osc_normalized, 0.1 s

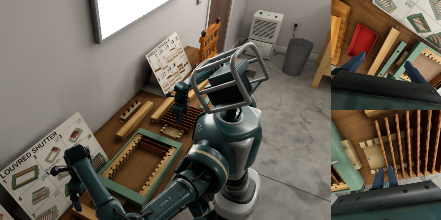R 330 -242 74, 0 2 -100, -1 -100 -2, 13. L 410 413 185, 1 0 -100, 26 -97 0, 110. Base. Camera -104 829 1075, 34 -70 -63, -89 -46 3

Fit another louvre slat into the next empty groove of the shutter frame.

[0.001, -0.004, -0.006, 0.000, 0.000, 0.000, 0.77, 0.000, 0.000, 0.000, 0.000, 0.000, 0.000, -1.00, 0.000, 0.000, 0.000]
